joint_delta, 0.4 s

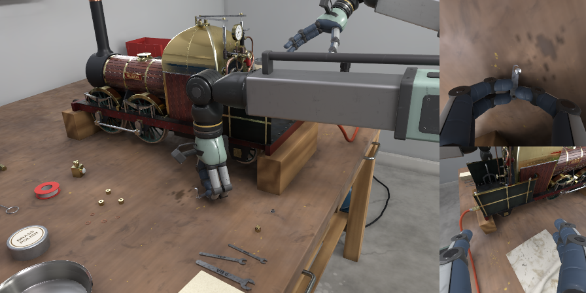R joints 28 100 178 54 -101 3, 644 -267 232, 30 75 -59, 93 -36 2, 126, tips 0 -75 146, 12 74 147, -12 74 147. L joints 2 87 223 0 -88 146, 692 194 5, 0 0 -100, 85 -53 0, 3, tips 0 12 129, 12 -8 130, -12 -9 131. Torso joints 609. Camera 297 777 463, 48 -76 -44, -86 -52 -4

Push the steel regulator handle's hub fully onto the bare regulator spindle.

L500534499500467500497t500490494i500506497m500510495
